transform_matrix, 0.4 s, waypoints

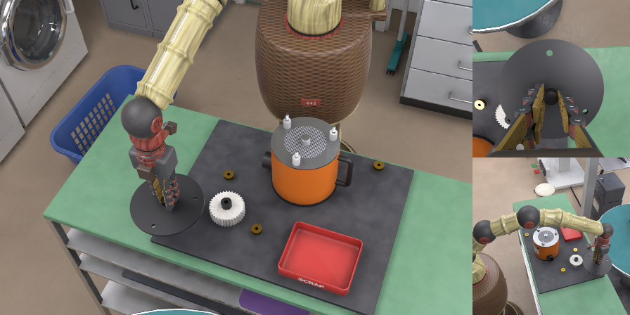R 711 -340 1011, 0 0 -100, -29 -96 0, 22. Base. Camera 1472 -16 2124, -62 -12 -78, -10 99 -7
matrix: 0.958 -0.288 -0.001 0.711 -0.288 -0.958 0.004 -0.340 -0.002 -0.003 -1.000 1.011; gripper: 0.022
base: 0.000 0.000 0.000

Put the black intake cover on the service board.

matrix: 0.958 -0.288 0.003 0.714 -0.288 -0.958 0.001 -0.341 0.003 -0.002 -1.000 0.920; gripper: 0.000
